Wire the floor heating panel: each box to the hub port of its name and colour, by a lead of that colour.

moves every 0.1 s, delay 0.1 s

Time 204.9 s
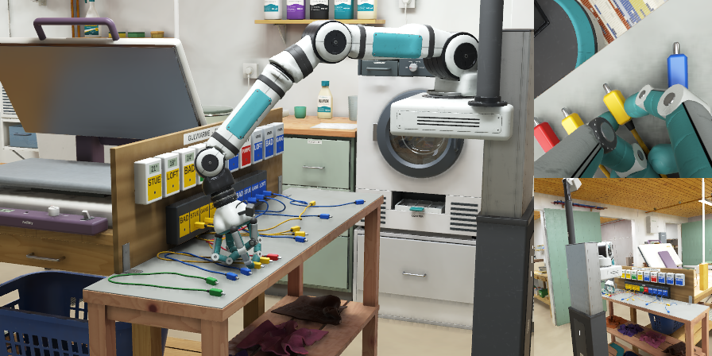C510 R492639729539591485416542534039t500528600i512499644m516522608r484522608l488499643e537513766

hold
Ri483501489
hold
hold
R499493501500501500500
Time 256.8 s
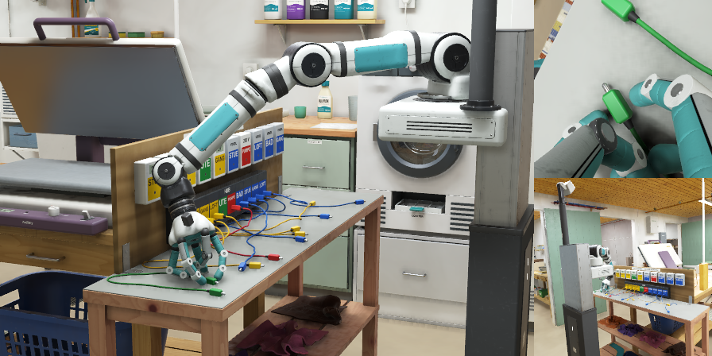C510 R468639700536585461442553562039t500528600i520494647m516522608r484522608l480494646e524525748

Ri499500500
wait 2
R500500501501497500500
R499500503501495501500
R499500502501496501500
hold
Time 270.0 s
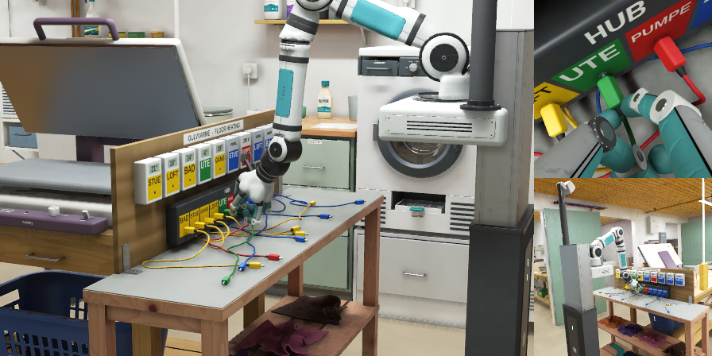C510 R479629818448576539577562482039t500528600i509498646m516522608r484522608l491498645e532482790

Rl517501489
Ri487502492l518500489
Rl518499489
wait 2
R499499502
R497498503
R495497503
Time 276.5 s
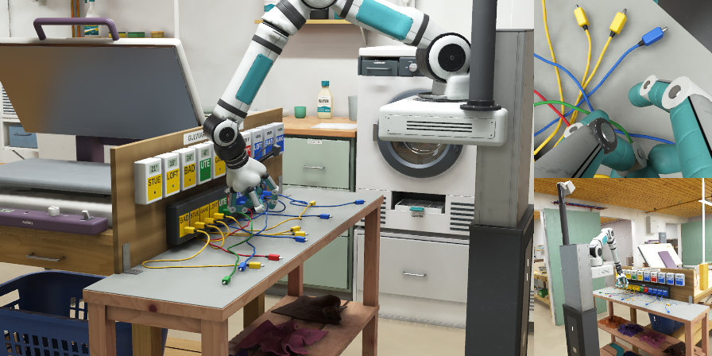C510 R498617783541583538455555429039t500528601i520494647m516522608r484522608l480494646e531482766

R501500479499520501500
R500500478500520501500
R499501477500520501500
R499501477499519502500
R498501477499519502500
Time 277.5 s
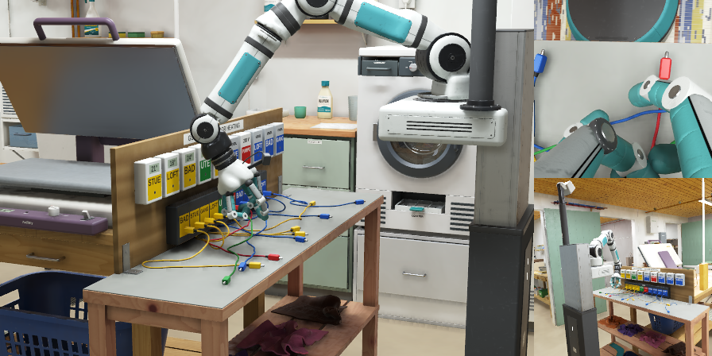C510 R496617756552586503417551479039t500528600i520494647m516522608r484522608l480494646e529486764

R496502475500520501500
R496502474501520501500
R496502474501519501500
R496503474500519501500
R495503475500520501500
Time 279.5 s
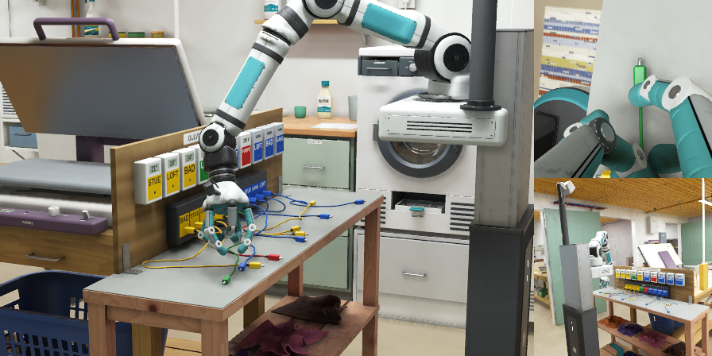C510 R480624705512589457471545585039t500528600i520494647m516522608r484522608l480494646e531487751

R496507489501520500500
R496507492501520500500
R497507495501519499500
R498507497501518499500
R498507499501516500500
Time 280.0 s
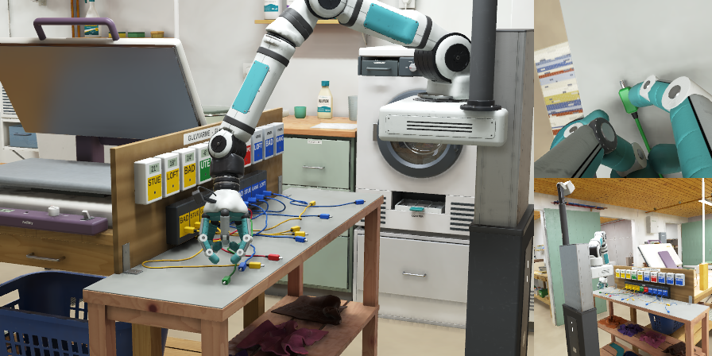C510 R477628701498590457503543590039t500528601i520494647m516522608r484522608l480494646e532487747

R499504500500510500500
R501502501
hold
hold
R505505503500501500500
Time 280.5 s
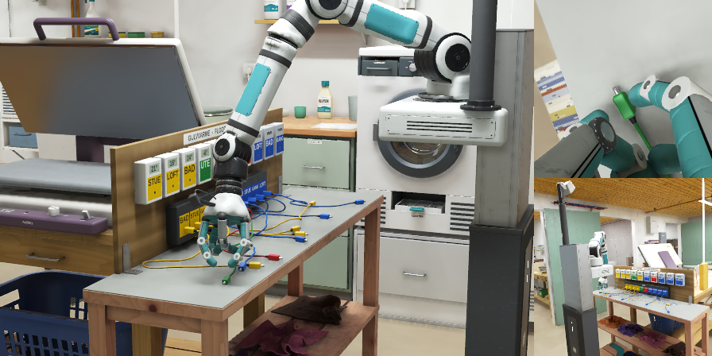C510 R477630701493590458514543589039t500528600i520494647m516522608r484522608l480494646e532488746

R508511506500502500500
R507516505
R504517503500501501500
R503515502
R502511501500501500500
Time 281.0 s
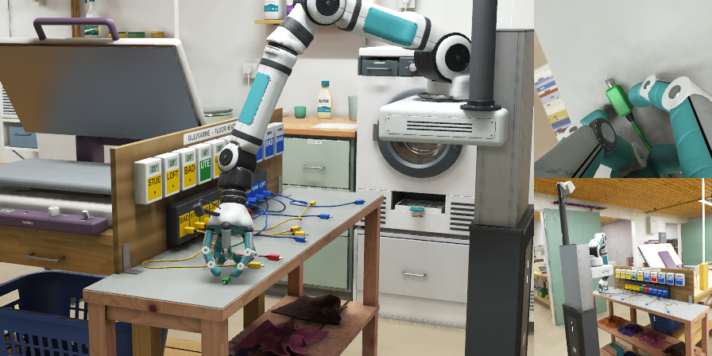C510 R479637702492591458516543589039t500528601i520494647m516522608r484522608l480494646e531491746

R501506500
hold
hold
hold
Ri490503498l510503498
Ri484505491l516505491
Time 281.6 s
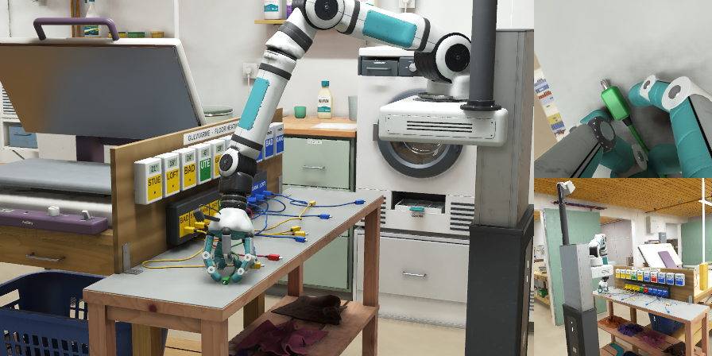C510 R479639702492591458517542589039t500528600i519494647m516522608r484522608l481494646e530493745

Ri484505490l516505490
Ri484504489l516504489
Ri483501489l516502489
Ri483499489l517500489
hold
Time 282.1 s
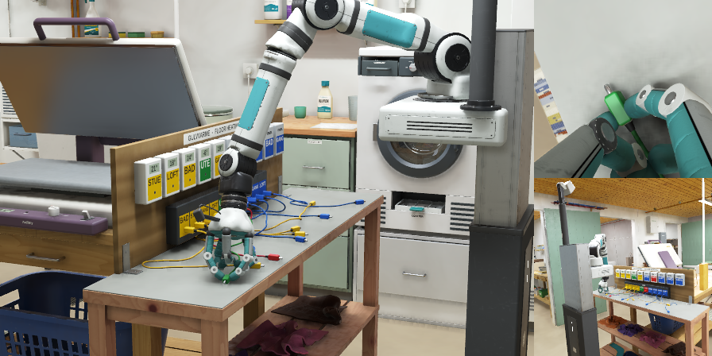C510 R479639702492591458517542589039t500528600i512499643m516522608r484522608l488499643e530493745

Ri483500489
hold
hold
R501491501502502500500
R501480502504505499500
R503470503505508497500
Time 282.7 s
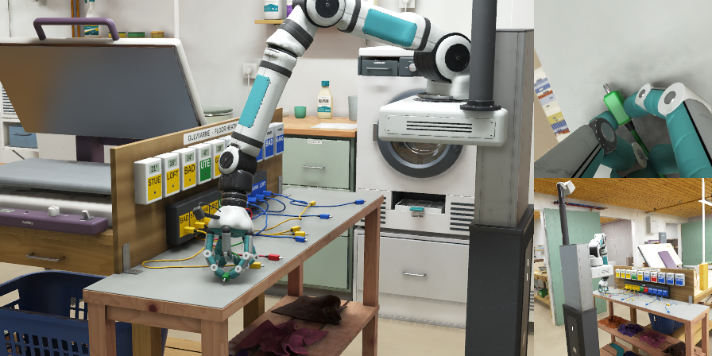C510 R479636703491591460519541589039t500528601i512498643m516522608r484522608l488498643e531492745

R504464506505511496500
R505456509504512497500
R506450512503513497500
R507448515502513496500
R508448518502512496500
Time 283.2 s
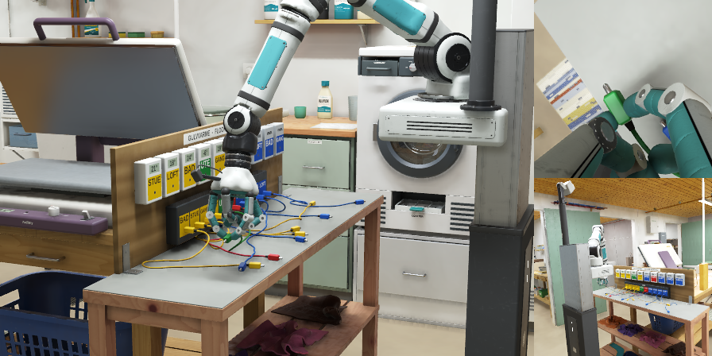C510 R480613707489594469540533586039t500528600i512498643m516522608r484522608l488498643e540473747

R509449521501512497500
R511450522500512497500
R512452525500512497500
R513455529500513497500
R515460534499515497500
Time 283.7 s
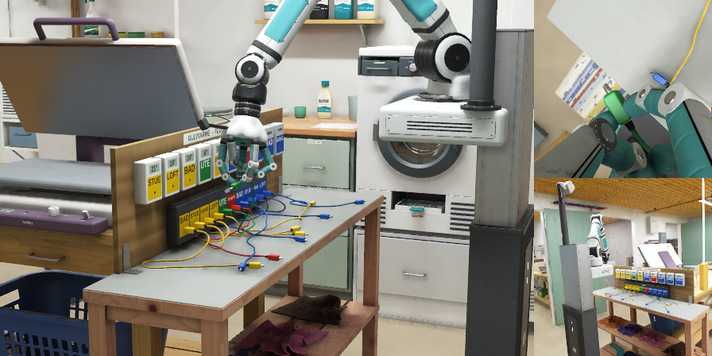C510 R485587719487595472560530575039t500528601i512498643m516522608r484522608l488498643e556453756

R517467539498517497500
R520480543497518498500
R521492546496518499500
R521499547496519499500
R521502547496519500500
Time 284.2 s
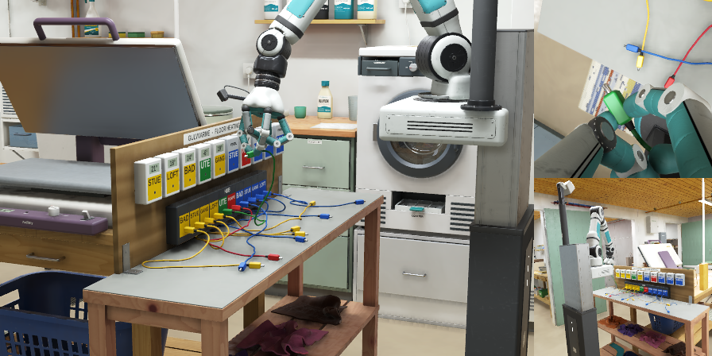C510 R495574741482594471581531550039t500528600i512498643m516522608r484522608l488498643e573442768

R521505546496519501500
R520509544496519502500
R516514542497519502500
R510518541497519502500
R501522540496518503500
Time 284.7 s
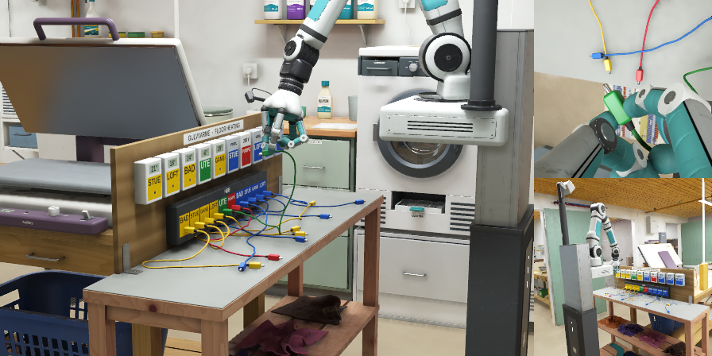C510 R503578764469591473592536516039t500528600i512498643m516522608r484522608l488498643e581438776

R493524539497518504500
R484524536497519504500
R476523533497519505500
R469521529498519505500
R464519524498518505500
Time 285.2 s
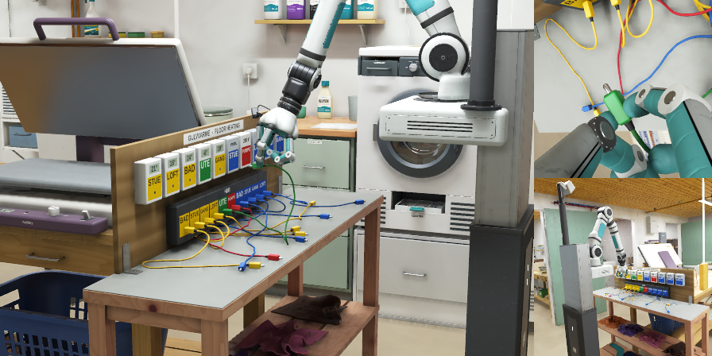C510 R495590784455587480589542482039t500528600i512498643m516522608r484522608l488498643e568444784

R462514519498517505500
R464509515499515505500
R468505511500512504500
R473503509500509503500
R480501508499507503500
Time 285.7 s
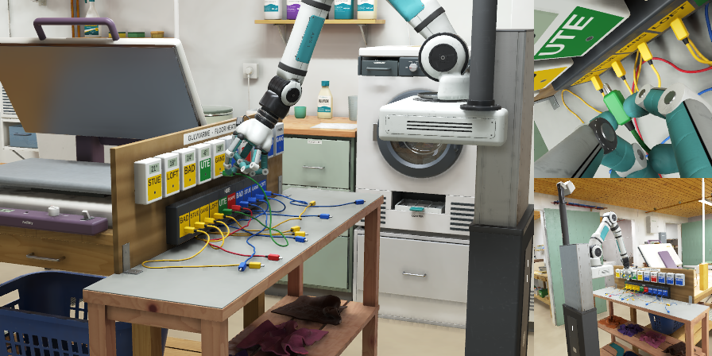C510 R476596793445583491578547458039t500528600i512498643m516522608r484522608l488498643e555453787

R486501506500505502500
R493500503
R498500501500501501500
hold
hold
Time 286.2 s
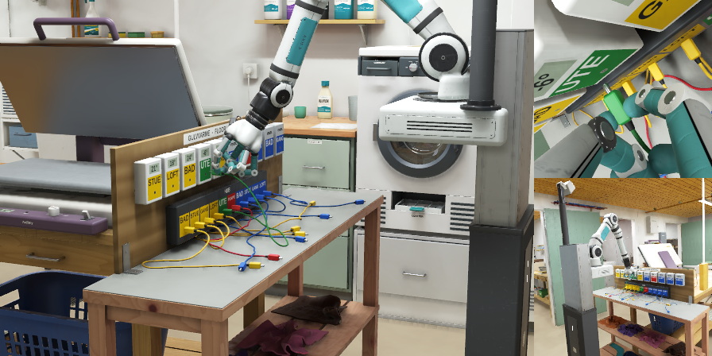C510 R470596795442582494574549453039t500528601i512498643m516522608r484522608l488498643e552456788

R499504502500500501500
R497506503
R496505504501500501500
R496502503
R496500502
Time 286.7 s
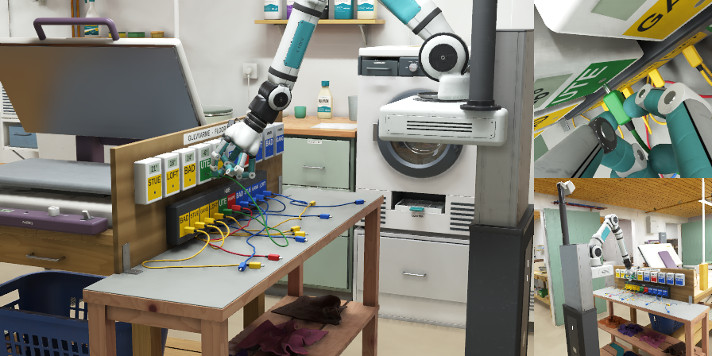C510 R468598796441581495573550454039t500528600i512498643m516522608r484522608l488498643e551457788

R496499503
R495499503
R494499504
R493499504
R492498504
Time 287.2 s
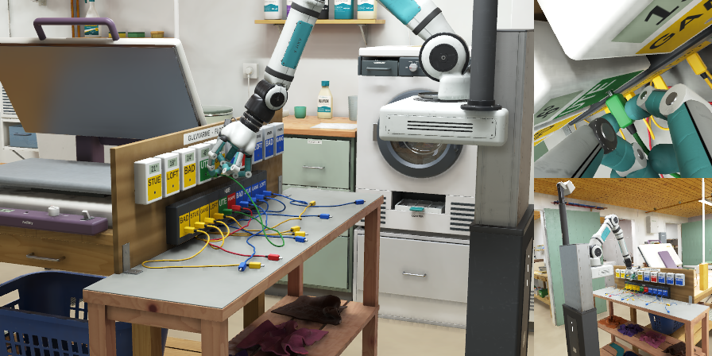C510 R466598797442581495573550454039t500528601i512500642m516522608r484522608l488501642e550458789

hold
hold
R496500502
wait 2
R494500503
R492500504
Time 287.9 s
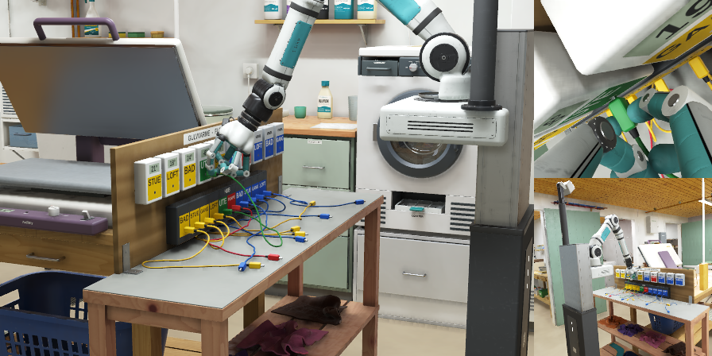C510 R465597798442581495573550454039t500528600i512503641m516522608r484522608l488503641e549458789

R493500504
hold
hold
R500501501
R503502499
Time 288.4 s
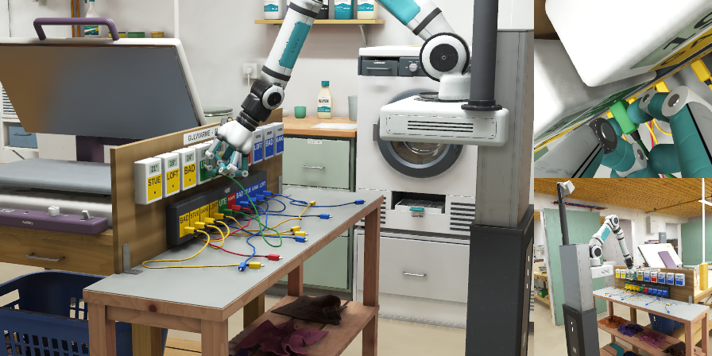C510 R464597798442581495574550454039t500528600i512503641m516522608r484522608l488504640e549459789

R503502499
hold
hold
hold
Ri507497500l493496500
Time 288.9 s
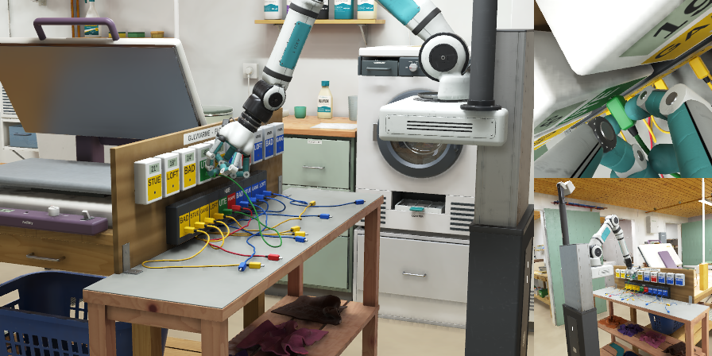C510 R465598798441581495573550454039t500528601i512500642m516522608r484522608l488501641e549459789

Ri507496500l493495500
Ri507495500l493494500
Ri508496500l492495501
Ri504497503l496497503
Ri500499503l501499503
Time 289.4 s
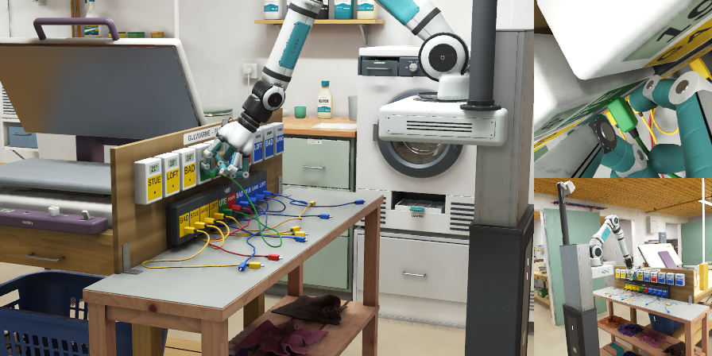C510 R465598798441581495573550454039t500528600i521495642m516522608r484522608l479495641e549459789

Ri496500502l504500502
Ri498500502l503500502
Ri499500502l500500502
hold
Rl500500501
hold
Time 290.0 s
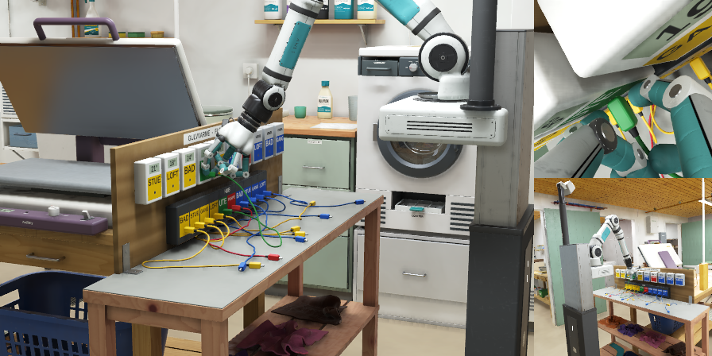C510 R465598798441581495573550454039t500528600i520494647m516522608r484522608l480494646e549459789

R503500500
R509495497500498500500
R516489494500496500500
R522486492501490499500
R525487491502485498500
R526489489503482498500
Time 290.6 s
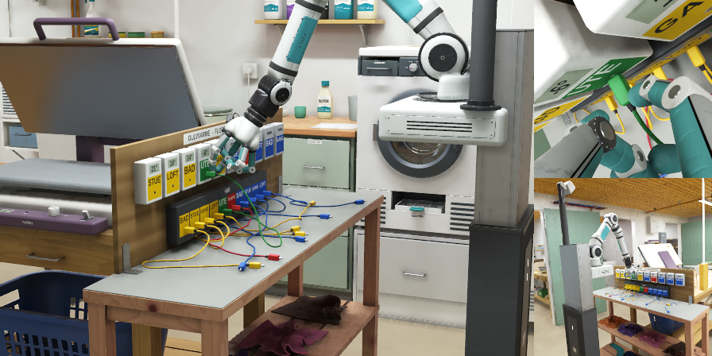C510 R470594795442581491577550460039t500528600i520494647m516522608r484522608l481494646e554454788

R526491486503481498500
R525493483503480499500
R524495481503480499500
R522498478503480499500
R519500475503481499500
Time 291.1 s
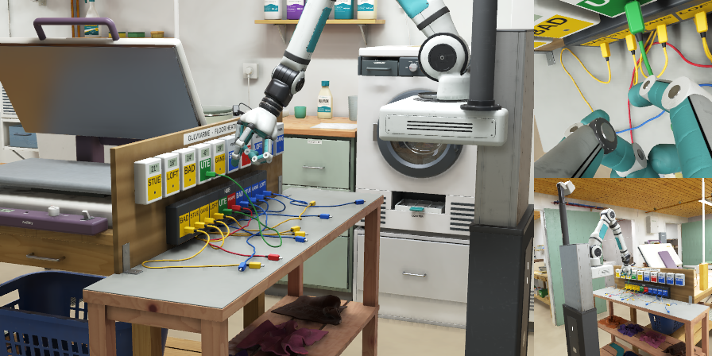C510 R483589787450584478587549492039t500528600i519494647m516522608r484522608l481494646e562448787

R517503471503481499500
R514505470503481499500
R511508467503480500500
R508510465503480500500
R505513464504481501500
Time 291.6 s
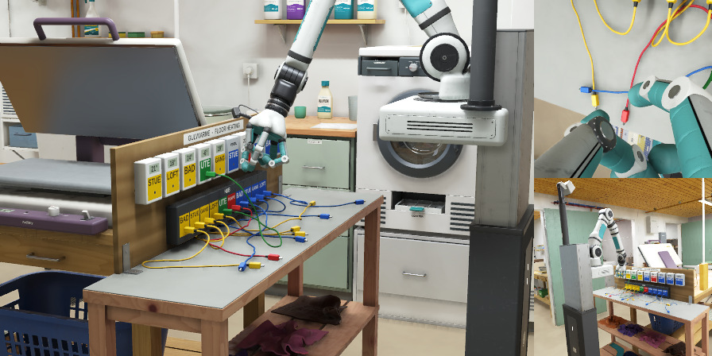C510 R491590771461586467584548526039t500528600i519494647m516522608r484522608l481494646e563447783

R502515463504481501500
R499517461503481501500
R497520461503481501500
R495523462503480502500
R493525463502480502500
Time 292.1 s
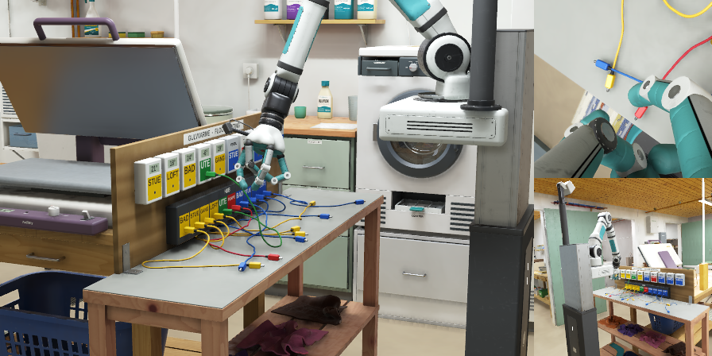C510 R491598750473588462568546557039t500528600i519494647m516522608r484522608l481494646e554453774

R492527465502481502500
R492530468503481503500
R492533472503481503500
R492534477502482503500
R494532484501484503500
